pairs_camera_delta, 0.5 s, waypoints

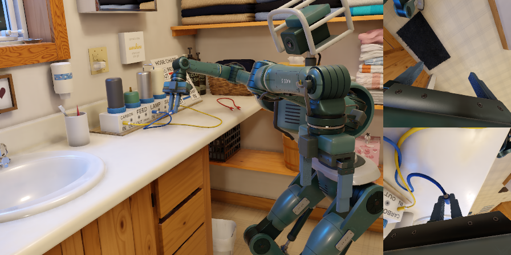R -79 -75 1596, -15 96 -22, 92 6 -40, 14. L 250 122 716, 5 96 26, 25 24 -94, 110. Base. Camera 442, -5 -96 -26

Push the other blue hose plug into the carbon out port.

R: position x=-48 y=+9 z=+3 rotation rx=+2.1 ry=+31.8 rz=+8.6 grip=-14 | L: position x=+0 y=+0 z=+0 | base forward=+0 left=+0 turn_left=+0.0
